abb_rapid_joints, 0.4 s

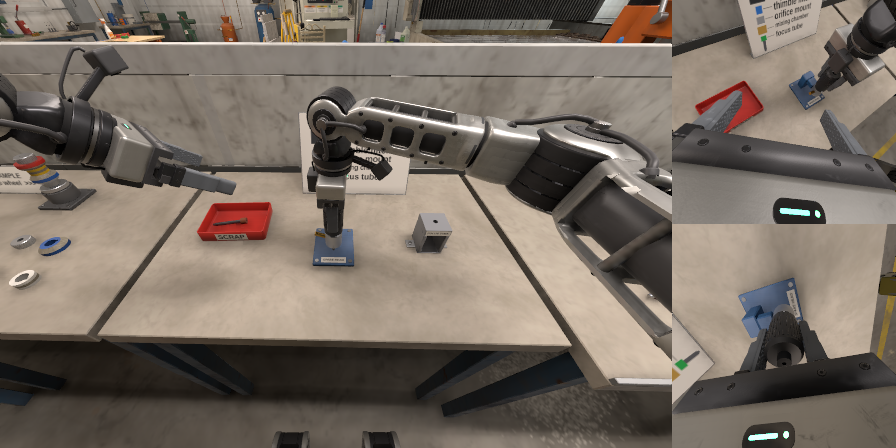R joints 87 11 -85 80 -94 94 164, 466 4 128, 0 0 -100, -100 8 0, 41. L joints 48 69 -27 126 -93 69 6, 439 206 257, 53 -51 -67, -69 -72 0, 110. Torso joints 437. Base. Head 0 45. Camera 122 0 453, 71 0 -71, 0 -100 0
T_ROB_R: MoveAbsJ [86.9,10.7,-84.7,80.3,-93.7,94.1,163.9], vmax, fine, tool0;
T_ROB_R: g_MoveTo 41.4;
T_ROB_L: MoveAbsJ [48.0,69.1,-26.7,126.5,-92.6,69.2,5.9], vmax, fine, tool0;
T_ROB_L: g_MoveTo 110.0;
Set_torso [437.5];
Set_base [0.0,0.0,0.0];
Set_head [-0.1,44.9];

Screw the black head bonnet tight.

T_ROB_R: MoveAbsJ [87.1,10.7,-84.8,80.2,-93.5,94.1,156.8], vmax, fine, tool0;
T_ROB_R: g_MoveTo 52.4;
